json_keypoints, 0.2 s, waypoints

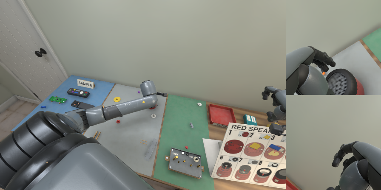R 591 -180 1164, 49 0 -87, 82 34 46, 26, tips 17 17 108, 27 75 109, 6 44 74, -13 40 67. L 575 296 902, 0 -2 -100, -89 -46 1, 88, tips 17 5 123, 28 -98 125, 6 -100 125, -13 -40 66. Base. Camera 114 45 1515, 55 38 -74, 57 -82 0
{"right": {"points": [532.1, -180.7, 1268.6, 572.5, -188.2, 1153.6, 609.8, -172.5, 1174.7], "thumb": [16.9, 17.0, 107.7], "index": [26.5, 74.8, 108.8], "middle": [5.6, 43.6, 74.5], "ring": [-13.1, 40.4, 66.7]}, "left": {"points": [575.2, 297.8, 1021.6, 527.1, 270.8, 902.1, 622.7, 320.5, 901.0], "thumb": [16.7, 5.4, 123.3], "index": [28.3, -98.3, 124.9], "middle": [5.6, -99.5, 124.7], "ring": [-13.1, -40.2, 66.5]}, "base": [0.0, 0.0, 0.000]}

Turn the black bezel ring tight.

{"right": {"points": [532.2, -180.6, 1268.4, 572.3, -188.2, 1153.2, 610.2, -172.2, 1174.7], "thumb": [16.9, 16.9, 107.7], "index": [26.2, 74.9, 108.7], "middle": [5.6, 43.6, 74.6], "ring": [-13.3, 40.4, 66.0]}, "left": {"points": [575.9, 296.1, 1021.4, 544.9, 251.3, 901.5, 608.2, 339.9, 901.4], "thumb": [16.6, 5.4, 123.3], "index": [28.5, -98.4, 124.9], "middle": [5.6, -100.8, 124.8], "ring": [-13.2, -40.2, 66.6]}}
